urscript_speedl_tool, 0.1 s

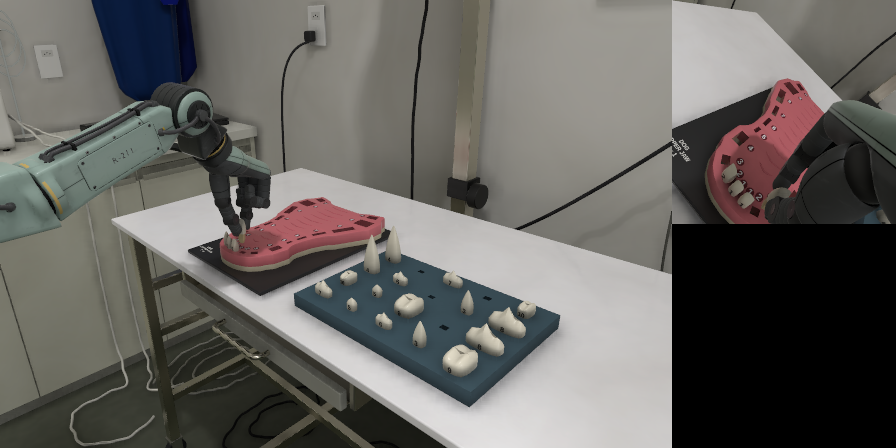R -183 349 871, 0 100 1, 49 -1 87, 0, tips 19 42 149, 21 69 151, 8 54 77, -14 51 69. Camera 1209, -1 38 93, 100 3 0

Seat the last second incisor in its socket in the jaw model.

speedl(in_tool([0.001, -0.005, 0.072, -0.09, 0.00, -0.02]), a=5)
rq_move(255)
set_thumb([0.000, 0.000, 0.000])
set_index([0.000, 0.000, 0.000])
set_middle([0.000, 0.000, 0.000])
set_ring([0.000, 0.000, 0.000])
